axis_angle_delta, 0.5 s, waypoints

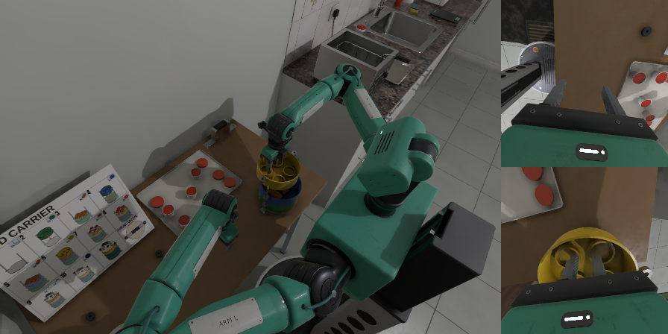R 436 -104 166, 0 0 -100, -5 -100 0, 25. L 365 260 178, 0 0 -100, 100 -5 0, 71. Base. Camera 93 538 1034, 36 -52 -78, -76 -65 8

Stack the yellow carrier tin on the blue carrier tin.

right position: -2.8 -0.2 -0.7; rotation: -0.11 -0.08 0.99 0.5; gripper: 0.0
left position: 0.0 0.0 0.0; rotation: 0.47 -0.88 -0.02 0.1
base: 0.0 0.0 0.0
